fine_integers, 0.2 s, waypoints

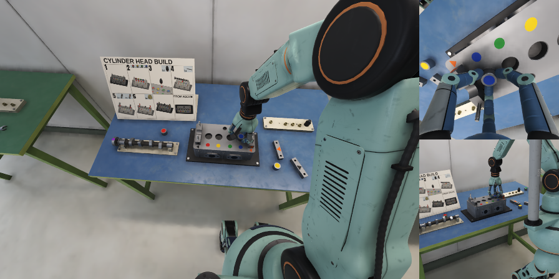R 412 105 110, -3 0 -100, 87 49 -2, 25, tips 0 -21 146, 18 10 146, -18 10 146. Base. Camera 38 215 736, 49 3 -87, 7 -100 0
41191,10508,10980,-15805,-26909,254,2482,0,-2067,14641,1772,1014,14627,-1770,961,14623,0,0,0

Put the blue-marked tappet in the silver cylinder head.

41234,10511,11787,-15958,-26960,118,3608,0,-2728,14664,2362,1309,14654,-2366,1285,14629,-60,24,-4
